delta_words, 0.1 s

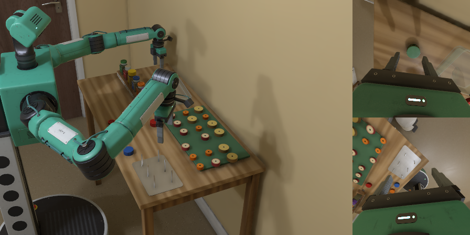R -33 870 1227, 0 100 0, -27 0 -96, 110. L -98 1090 2205, -1 100 -1, 54 0 -84, 63. Base. Camera 1154, 0 55 83, 100 -1 0

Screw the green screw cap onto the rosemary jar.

R left 1 tipaway 0 L down 6 tipaway 0 B500500500
